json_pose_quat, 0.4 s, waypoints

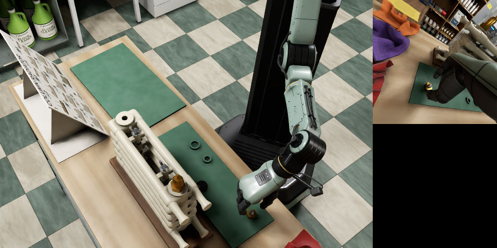R 684 66 68, 0 0 -100, 65 -76 0, 25, tips 19 25 148, 20 87 150, 8 52 89, -13 48 79. Base. Camera 1227 77 1126, -56 -23 -79, -38 93 0
{"arm": {"position": [0.684, 0.066, 0.068], "rotation": [0.000, 0.939, 0.343, 0.000], "gripper": 0.025, "thumb": [0.019, 0.025, 0.148], "index": [0.020, 0.087, 0.150], "middle": [0.008, 0.052, 0.089], "ring": [-0.013, 0.048, 0.079]}, "base": [0.000, 0.000, 0.000]}

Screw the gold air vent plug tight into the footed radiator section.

{"arm": {"position": [0.682, 0.065, 0.034], "rotation": [0.000, 0.934, 0.357, -0.001], "thumb": [0.019, 0.026, 0.148], "index": [0.020, 0.085, 0.150], "middle": [0.008, 0.053, 0.089], "ring": [-0.013, 0.049, 0.079]}}
